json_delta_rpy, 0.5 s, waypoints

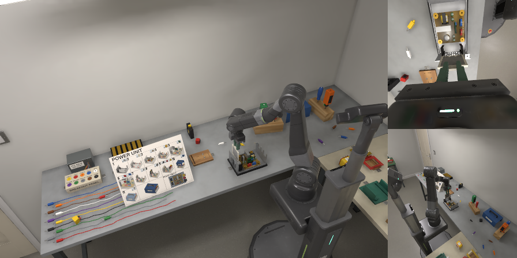R 395 226 181, 0 0 -100, -100 0 0, 19. Base. Camera -724 793 1470, 71 -20 -67, -34 -94 -8

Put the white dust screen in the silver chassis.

{"arm": {"position": {"x": 0.2, "y": 0.7, "z": -21.3}, "rotation": {"roll": 0.1, "pitch": -0.1, "yaw": 0.0}, "grip": 0.00}, "base": {"forward": 0.0, "left": 0.2, "turn_left": 0.0}}
